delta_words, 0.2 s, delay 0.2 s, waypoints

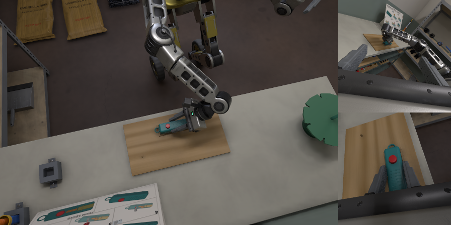R 32 830 249, -72 67 -17, -22 2 98, 35. L 438 578 627, -66 13 -74, -72 -39 58, 110. Camera 869, 2 94 34, 100 -2 0

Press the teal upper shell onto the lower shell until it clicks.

R up 4 tipaway 0 close 10 L right 0 tipaway 0
